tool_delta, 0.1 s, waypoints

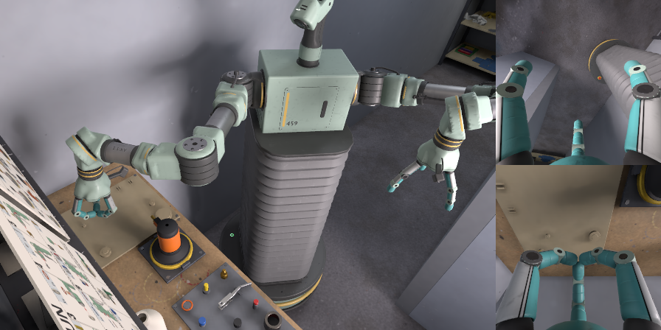R -382 812 619, -11 99 -11, 25 -8 -96, 4, tips 0 -11 132, 9 5 132, -9 5 132. L 493 667 637, 0 100 0, -99 0 -13, 142, tips 0 82 147, 71 -41 147, -71 -41 147. Base. Camera 929, 4 69 72, 100 -5 0

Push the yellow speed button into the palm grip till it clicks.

R496498491500500500502t500498500i502502500m498502500 L500501500 B500499501
